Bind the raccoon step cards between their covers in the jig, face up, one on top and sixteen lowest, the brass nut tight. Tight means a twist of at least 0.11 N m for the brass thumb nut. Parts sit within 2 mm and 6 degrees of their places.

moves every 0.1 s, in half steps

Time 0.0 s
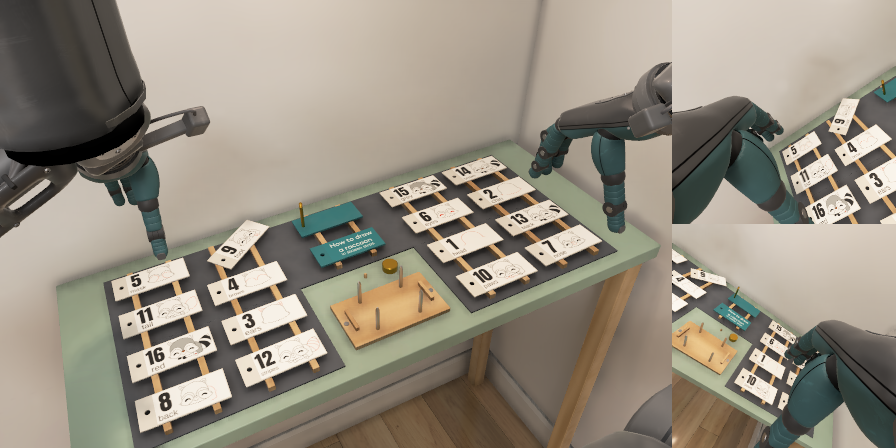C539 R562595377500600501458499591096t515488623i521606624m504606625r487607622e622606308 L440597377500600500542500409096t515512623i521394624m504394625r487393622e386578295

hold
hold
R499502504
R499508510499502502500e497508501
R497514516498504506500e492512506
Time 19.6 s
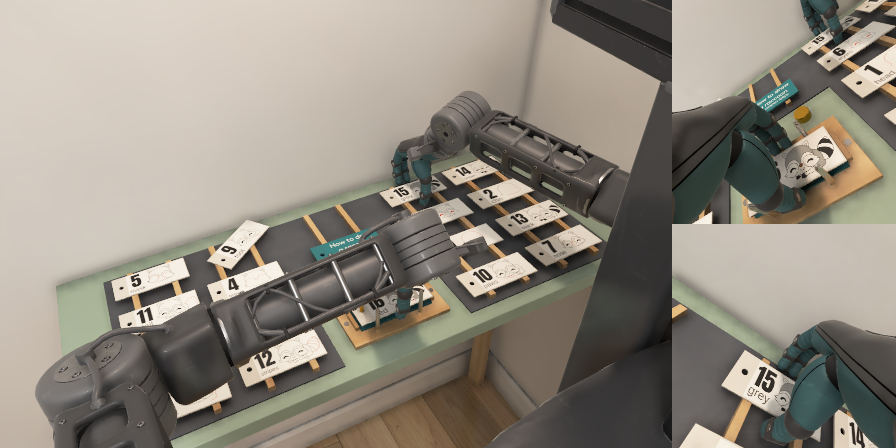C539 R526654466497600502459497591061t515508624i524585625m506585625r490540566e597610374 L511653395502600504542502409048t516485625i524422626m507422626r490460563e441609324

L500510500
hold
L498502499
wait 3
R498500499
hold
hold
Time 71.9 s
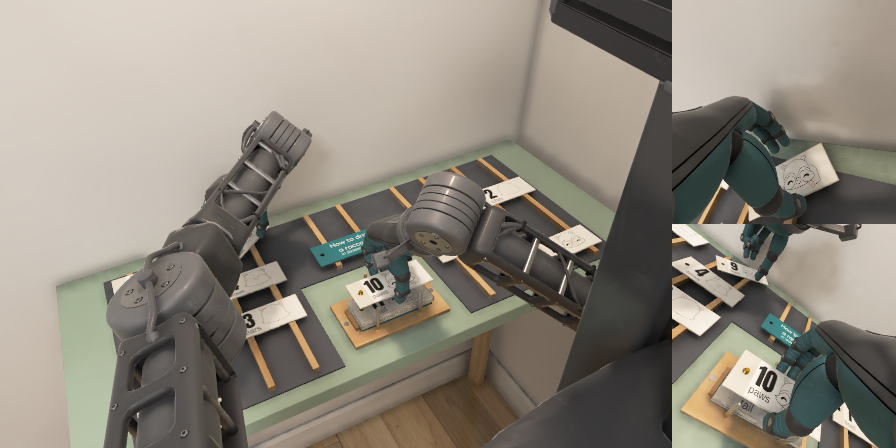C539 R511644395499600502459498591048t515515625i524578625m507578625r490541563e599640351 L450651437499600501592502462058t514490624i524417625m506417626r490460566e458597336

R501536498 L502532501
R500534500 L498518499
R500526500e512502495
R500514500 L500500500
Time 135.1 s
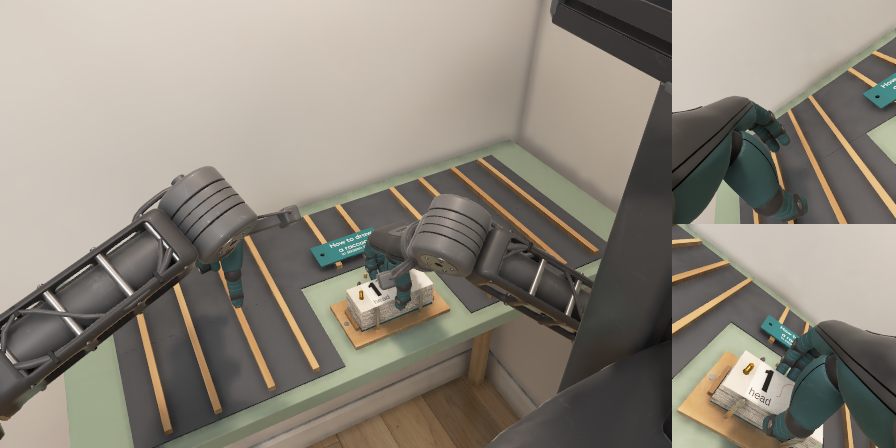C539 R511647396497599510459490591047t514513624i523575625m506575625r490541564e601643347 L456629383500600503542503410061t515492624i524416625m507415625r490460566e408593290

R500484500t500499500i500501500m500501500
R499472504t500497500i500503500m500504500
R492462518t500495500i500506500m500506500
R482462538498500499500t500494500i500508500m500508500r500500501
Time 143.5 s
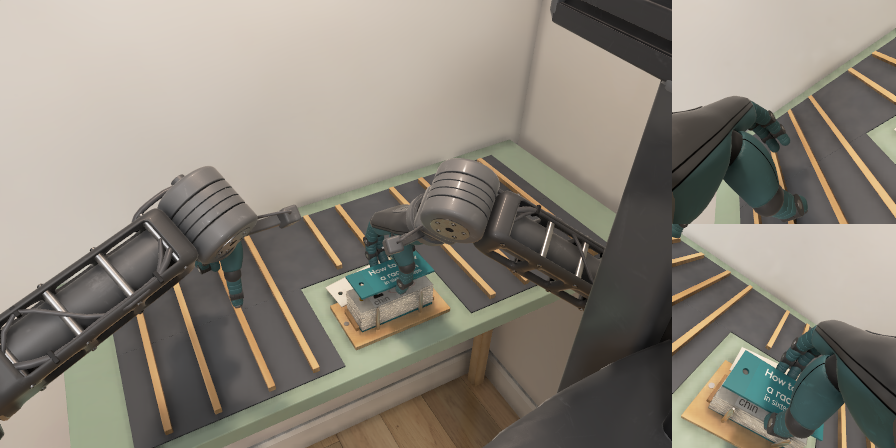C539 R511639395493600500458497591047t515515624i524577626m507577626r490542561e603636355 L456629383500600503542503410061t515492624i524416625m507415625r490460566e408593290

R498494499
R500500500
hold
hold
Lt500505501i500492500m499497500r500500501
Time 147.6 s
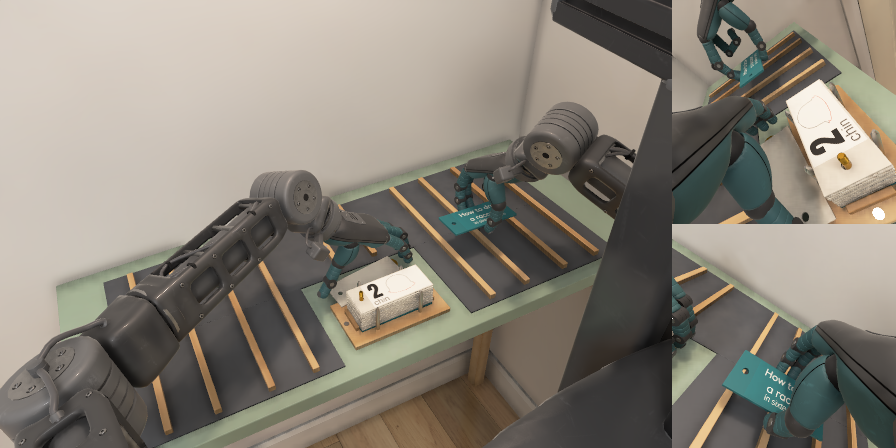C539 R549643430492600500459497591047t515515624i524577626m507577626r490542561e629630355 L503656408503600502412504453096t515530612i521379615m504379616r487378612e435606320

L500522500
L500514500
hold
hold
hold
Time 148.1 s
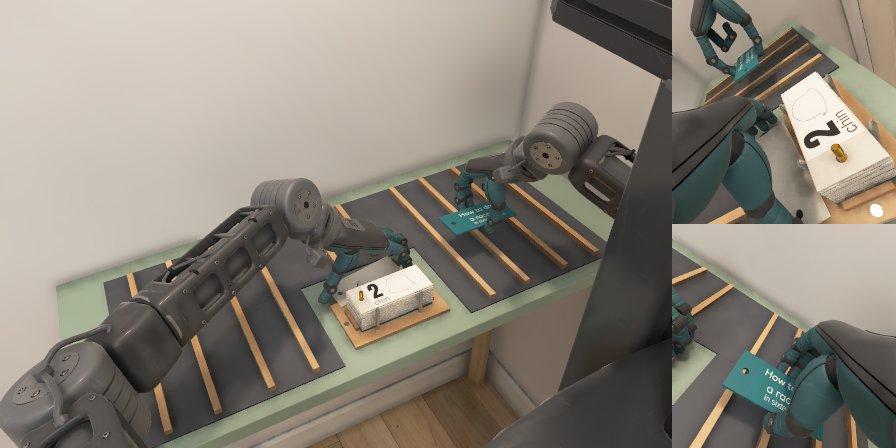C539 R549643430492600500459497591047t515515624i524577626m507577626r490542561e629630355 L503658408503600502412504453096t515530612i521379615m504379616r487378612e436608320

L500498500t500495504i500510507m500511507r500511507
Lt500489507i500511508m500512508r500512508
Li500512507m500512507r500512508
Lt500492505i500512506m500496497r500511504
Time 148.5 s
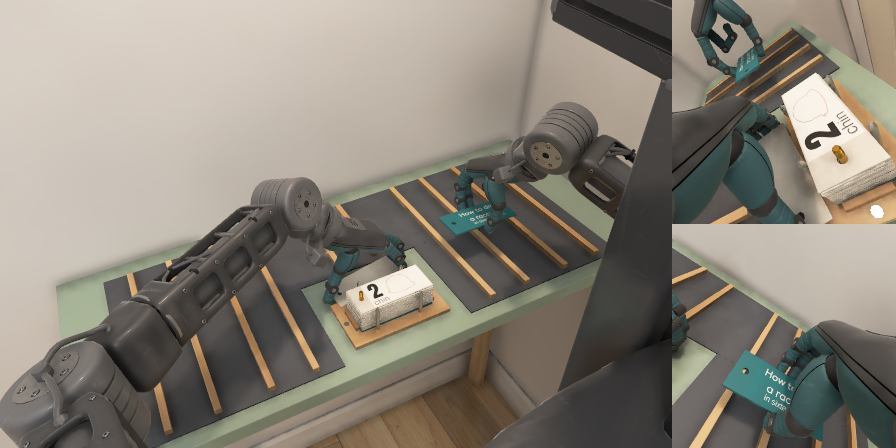C539 R549643430492600500459497591047t515515624i524577626m507577626r490542561e629630354 L503658408503600502412504453096t515523617i521388621m504389624r487390620e436608320

Lt500499501i500504501m500500499r500505501
Lt500502498i500504501m500501500r500501500
Lr500501500
Lt500500498
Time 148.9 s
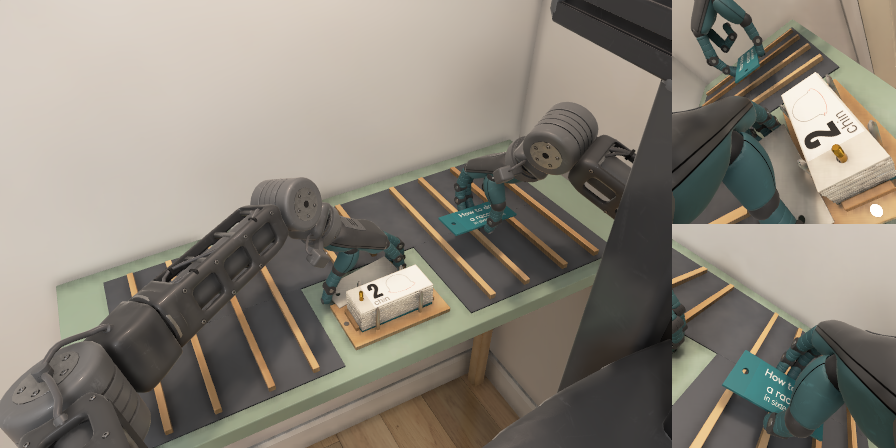C539 R549643430492600500459497591047t515515624i524577626m507577626r490542561e629630354 L503658408503600502412504453096t515526616i521391622m504390623r487393621e436608320

Lt500496501i500503502m500503501
Lr500502501
Lm500502501
L500496500
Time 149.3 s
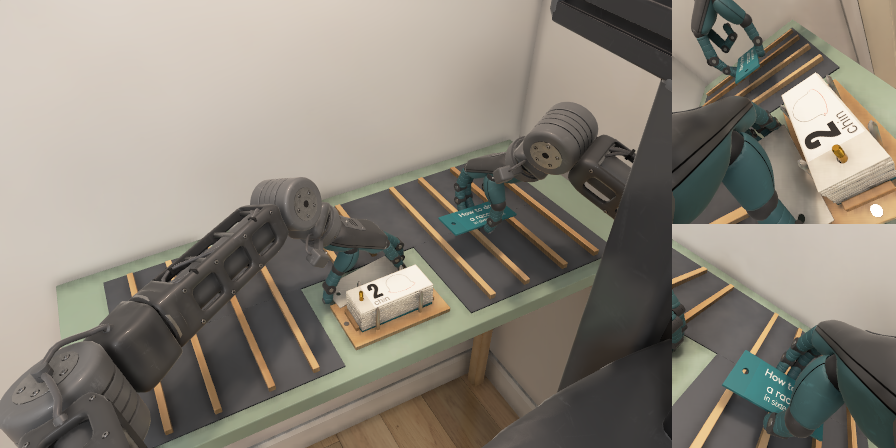C539 R549643430492600500459497591047t515515624i524577626m507577626r490542561e629630355 L503658408503600502412504453096t516523616i521389622m504391624r487394622e435608320

L499490502t499498501r501501500
L499486502
L499482504
L499482502
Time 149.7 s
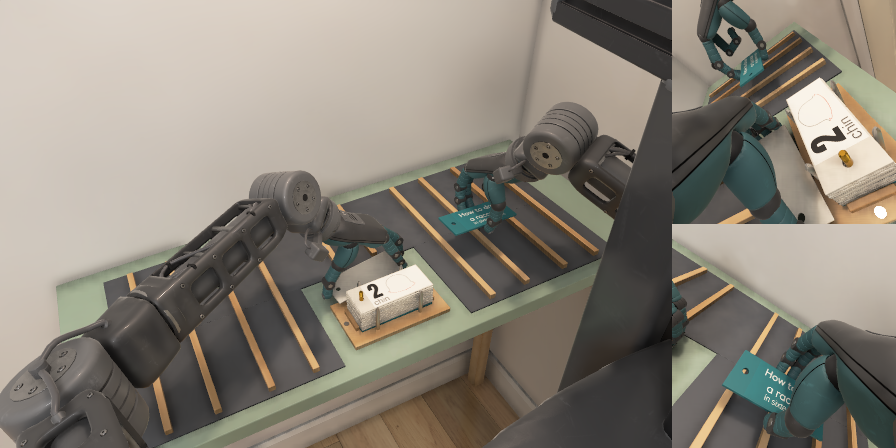C539 R549643430492600500459497591047t515515624i524577626m507577626r490542561e629630355 L503655408503600502412504453096t516523617i522389622m504392624r488393621e435607320

L499482502
L497482501
L495476503
L485474502
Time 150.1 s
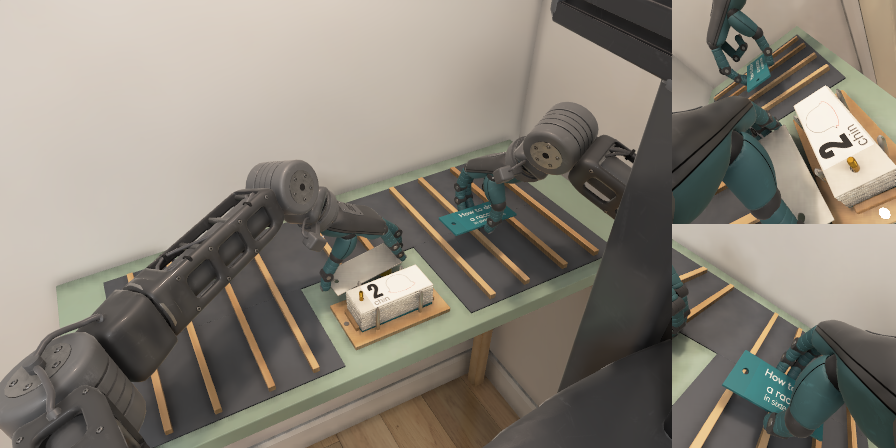C539 R549643430492600500459497591047t515515624i524577626m507577626r490542561e629630355 L503650409503600502412504453096t516523617i522389622m504392624r488393621e435605321

L469476499r500503501
L452484491500502500500
L443492486500504500500
L440498485500504500500e470494476
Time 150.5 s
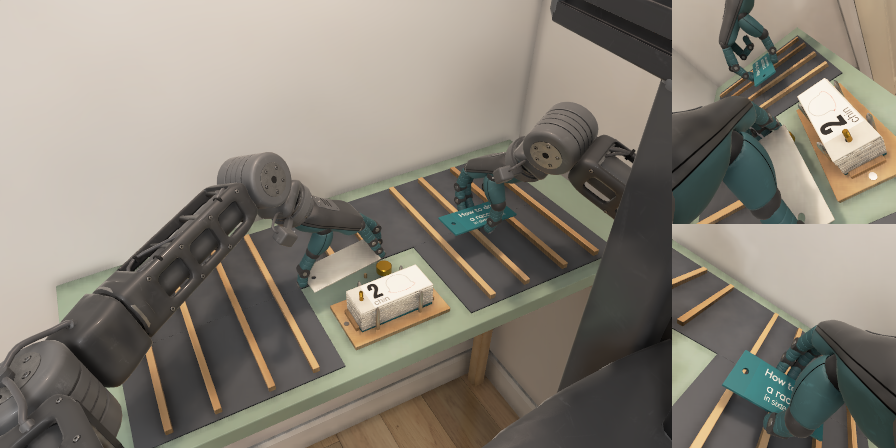C539 R549643430492600500459497591047t515515624i524577626m507577626r490542561e629630354 L493648407503600502411504454096t516523617i522389622m504392624r488393621e430604318

L439502487500504500500e472492476
L439500487500504500500
L440500485498504499500
L440500485498504499500
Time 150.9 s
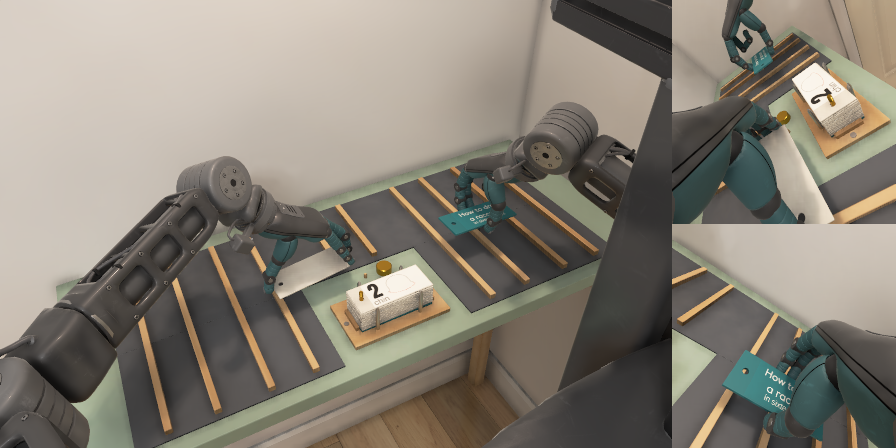C539 R549643430492600500459497591047t515515624i524577626m507577626r490542561e629630354 L481648404504600502410504457096t516523617i522389622m504392624r488393621e425603312

L440500485499504502500
L439500487499504502500
L440500485500506500500
L442502486
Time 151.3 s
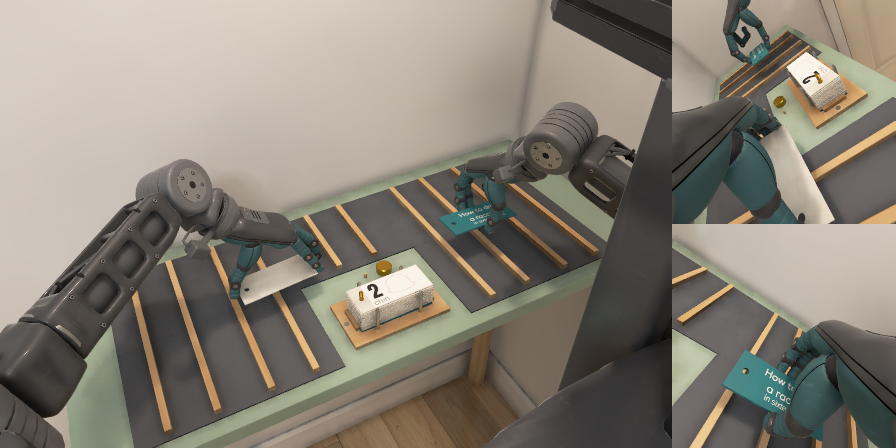C539 R549643430492600500459497591047t515515624i524577626m507577626r490542561e629630354 L470647402503600502409504459096t516523617i522389622m504392624r488393621e421603308

L445504487
L457506491
L470512495
L487514496
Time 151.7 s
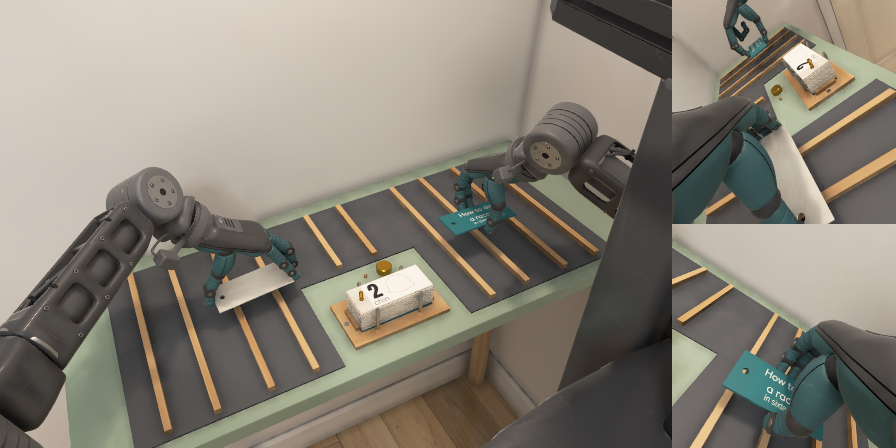C539 R549643430492600500459497591047t515515624i524577626m507577626r490542561e629630354 L460649399504600502409504460096t516523617i522389622m504392624r488393621e419603304

hold
hold
hold
L501508503500504500500
L501516503500506500500t498498500
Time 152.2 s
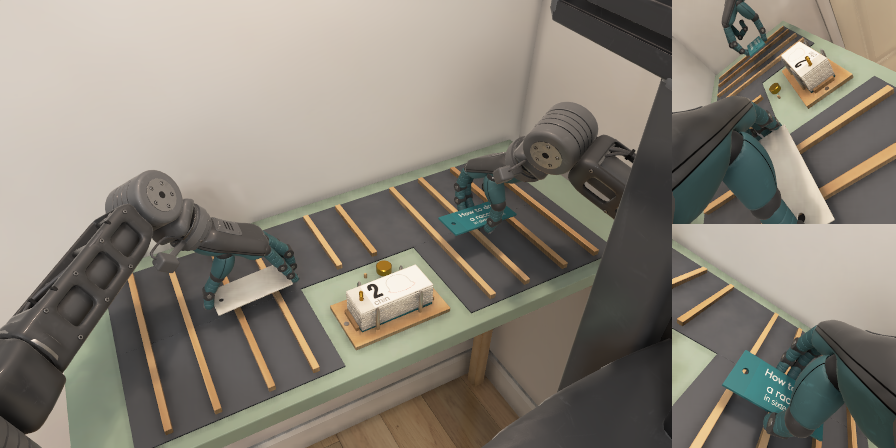C539 R549643430492600500459497591047t515515624i524577626m507577626r490542561e629630354 L460650399503600502408504460096t516523617i522389622m504392624r488393621e419604304

L502522501500506500500e504502508
L502522501500506500500
L499518502
L502514501500502500500
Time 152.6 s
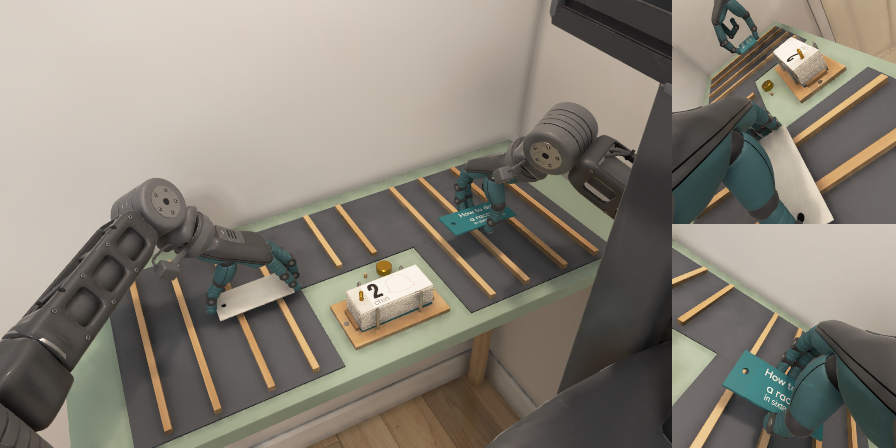C539 R549643430492600500459497591047t515515624i524577626m507577626r490542561e629630355 L460655400504600501407504464096t515522617i522389622m504392624r488393621e420605306

L502512501
L500512500
hold
hold
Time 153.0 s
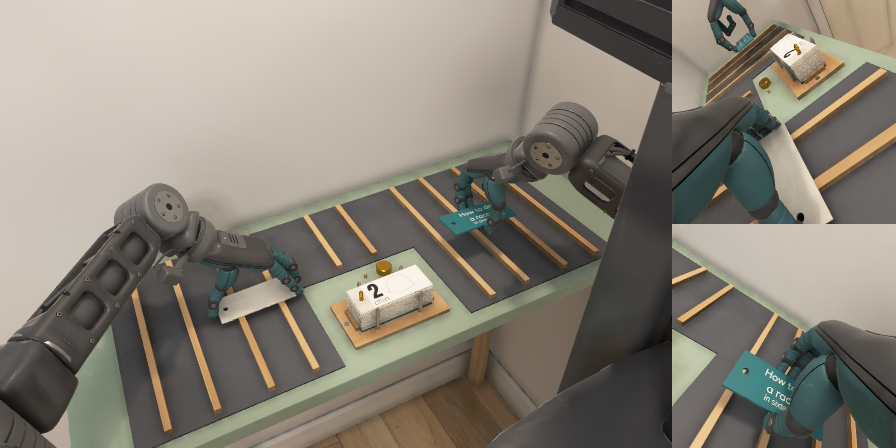C539 R549643430492600500459497591047t515515624i524577626m507577626r490542561e629630355 L460657400504600501407504465096t515522617i522388622m504392624r488393621e421605306

hold
Lt499499500i500503501r500502501
Lt499500500i500501500r500500501
Lt500502499i500498499m500498499r500498499
Lt498504497i500496497m500495497r500496498
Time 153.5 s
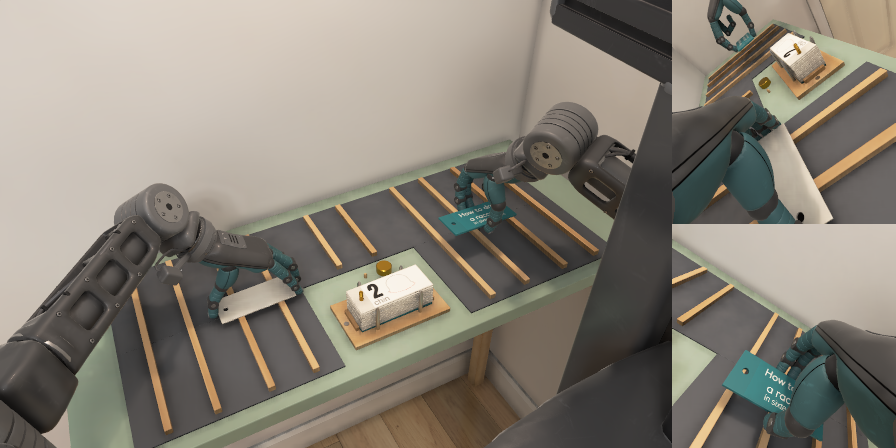C539 R549643430492600500459497591047t515515624i524577626m507577626r490542561e629630355 L460657400503600501407504465096t515523616i522388621m504392624r487392621e421605306

Lt498509494i500486489m500488491r500484489
Lt500510492i500488490m500488491r500486490
Lt502504497i500493494m500490493
Lt502498502r500497497
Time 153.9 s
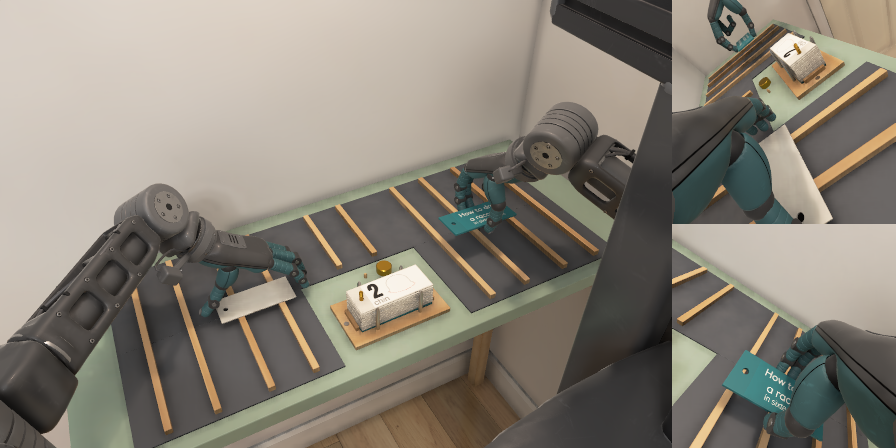C539 R549643430492600500459497591047t515515624i524577626m507577626r490542561e629630355 L460657400503600501407504464096t514533609i522375612m504379615r487377611e420605306

L500494500i499501501
L500484500t500498502i499501501m500499500r500499500
L500474500500498500500
L500466500500496500500
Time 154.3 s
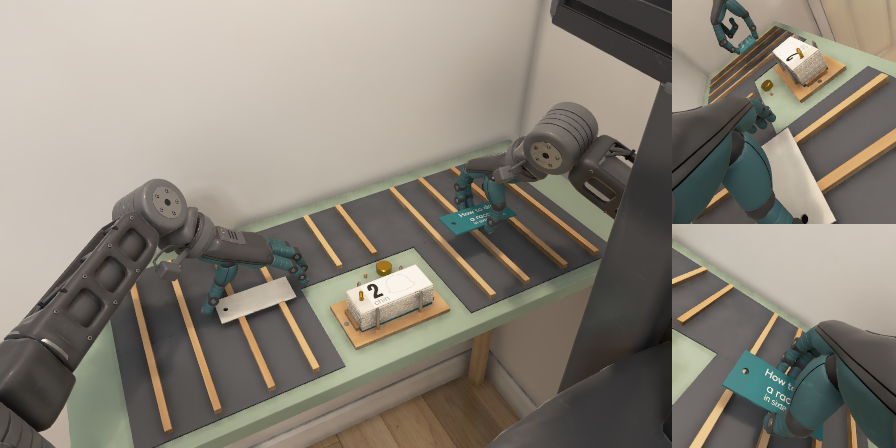C539 R549643430492600500459497591047t515515624i524577626m507577626r490542561e629630355 L460655400503600502407504464096t515529613i521376613m504376614r487376610e420604306

L500468500500484500500
L500478500500468500500
L501486498500452500500
L501490498500440500500
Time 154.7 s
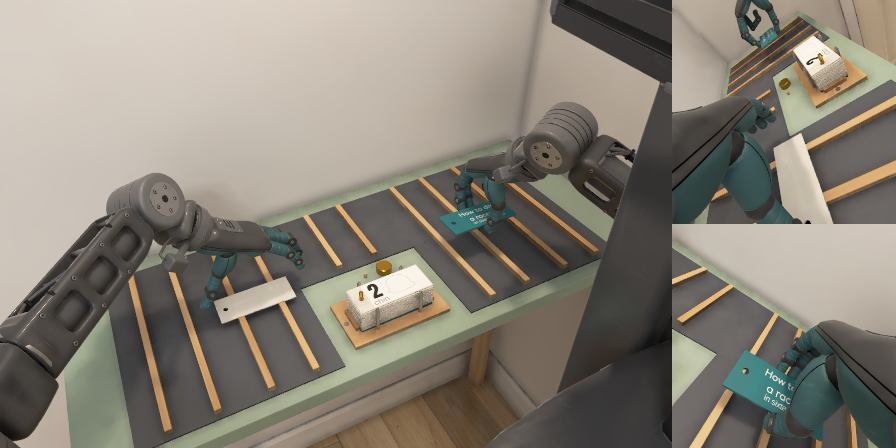C539 R549643430492600500459497591047t515515624i524577626m507577626r490542561e629630355 L460649400503600502416503446096t515530613i521377613m504376614r487376611e416603301

L500488500500432500500e472480462
L498488499500430500500
L496486499500428500500
L496488499500426500500
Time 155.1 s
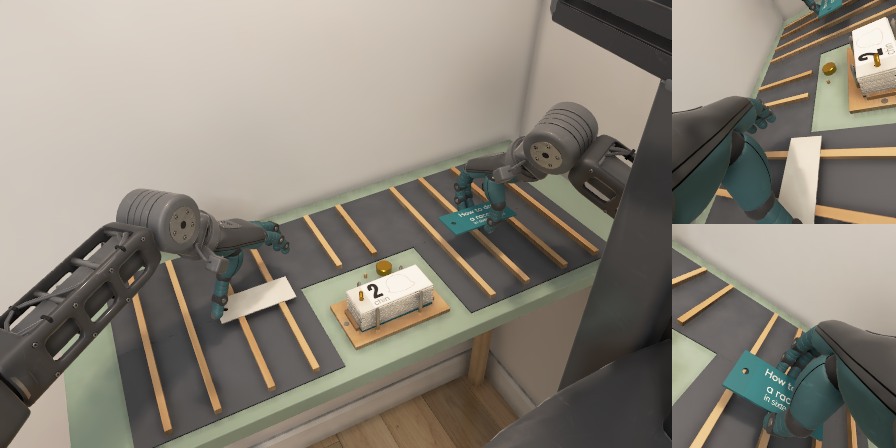C539 R549643430492600500459497591047t515515624i524577626m507577626r490542561e629630355 L460647400501600503451503413096t515530613i521377613m504376614r487376611e412599295

L494490498500426500500
L490494497500426500500
L489498496500430500500
L490500499500434500500
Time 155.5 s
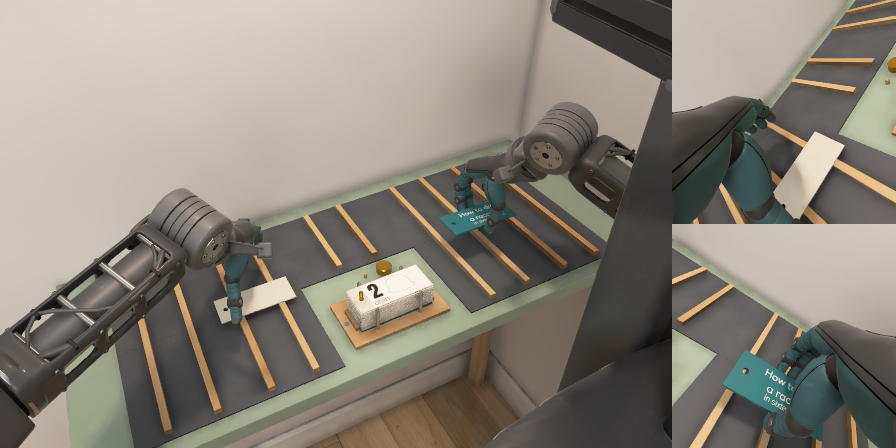C539 R549643430492600500459497591047t515515624i524577626m507577626r490542561e629630355 L458645399500600503500503400096t515530613i521377613m504376614r487376611e412600294

L490500499500440500500
L492502498500450500500
L492502498500462500500e508502515
L492502498500474500500
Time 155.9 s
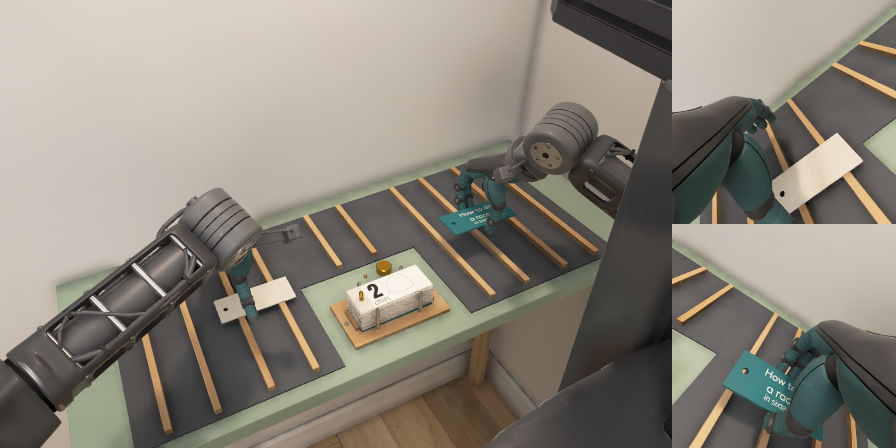C539 R550643430492600500459497591047t515515624i524577626m507577626r490542561e629630355 L456646398500600503535503407096t515530613i521377613m504376614r487376611e414602297

L492500500500484500500
hold
hold
hold
Li500501501m500501501
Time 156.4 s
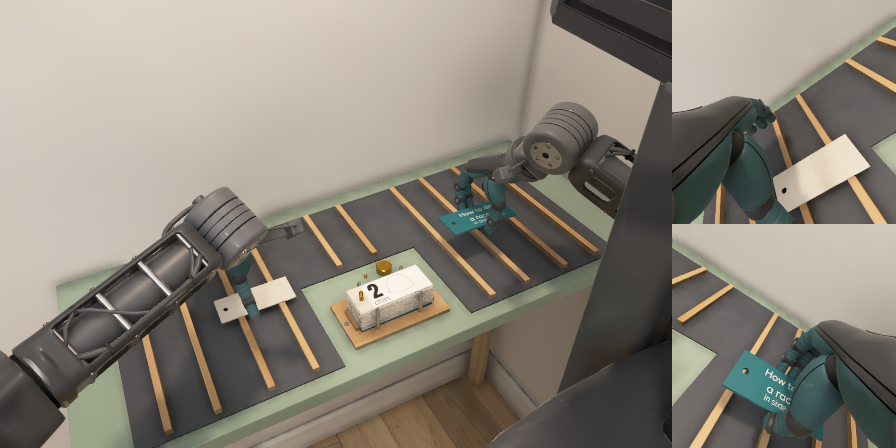C539 R549643430492600500459497591047t515515624i524577626m507577626r490542561e629630355 L455646398500600503542503409096t515530613i521377613m504376614r487376611e414602298

Lt500496503i498505504m499515503r500509504
Lt502491506i496511508m500556496r500541506
Lt500486508i495515509m501570475r501576481
Lt501487507i497513507m502557461r502570458
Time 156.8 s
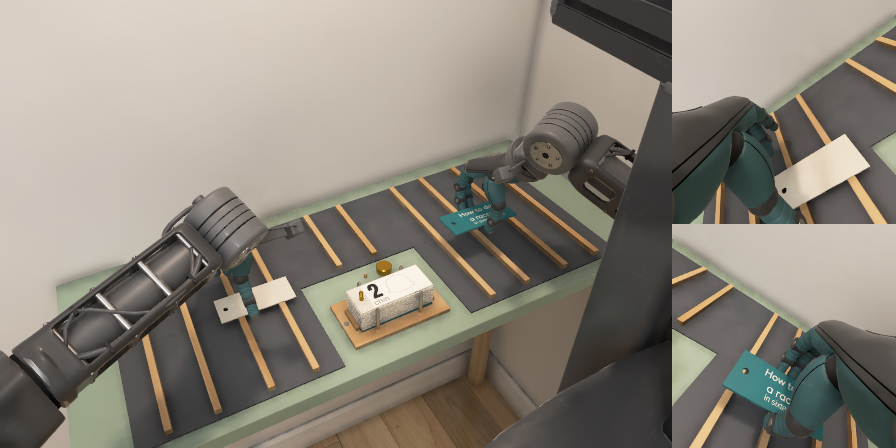C539 R549643430492600500459497591047t515515624i524577626m507577626r490542561e629630355 L455646398500600503542503409089t516519620i516389621m505441601r490438606e414602298

Lt501491505i498508504r500539453
hold
Lt499498501m501502493r501501493
Lm501502495r501500496
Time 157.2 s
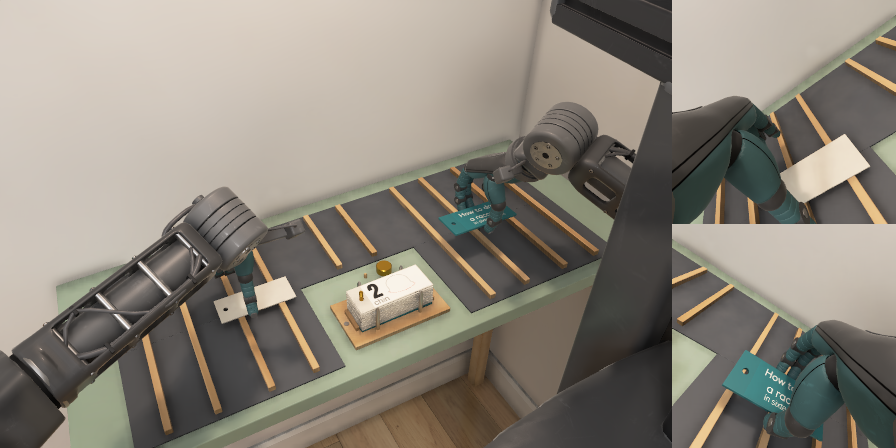C539 R549643430492600500459497591047t515515624i524577626m507577626r490542561e629630355 L455646398500600503542503409072t516512623i515396624m506455577r489460569e414602298

L498502499501500496500t499488501i500511501
L493506496506500489500t499488501i500512501
L487508494509500478500t500486501i500513501
L484510491513500471500t500488500i500511500
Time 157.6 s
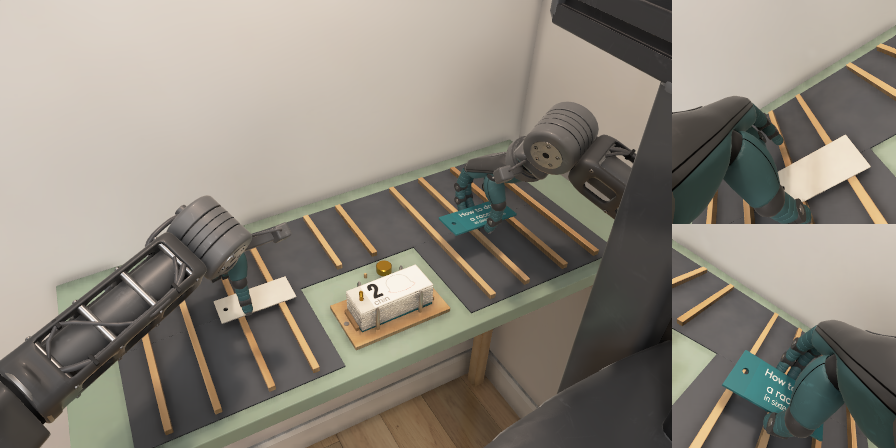C539 R549643430492600500459497591047t515515624i524577626m507577626r490542561e629630355 L454647398510599507542502409050t515498624i515410626m506457574r490460566e413603294

R500500500 L483510493515502467500t500497500i500503500
L483510493515502465500t500496500i500504500m500500498r500500498
L483508493518500464500t500499500i500499500m500499500r500501500
L483510493518500464500t500495500i500504500m500500499r500500499
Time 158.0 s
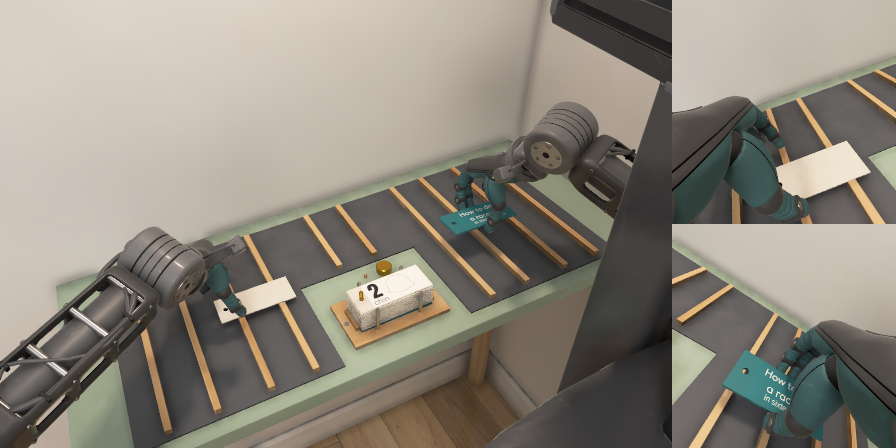C539 R550643430492600500459497591047t515515624i524577626m507577626r490542561e629630355 L452648397533593518542502409043t515493625i515414626m506456574r490460565e409604283

L484510491515500465500m500500501r500500501
L483510493515500465500t500498500
L485510493514500469500t500496500i500504500m500500498r500500498
L485510493512500474500t500499500i500502500m499500500r500500501
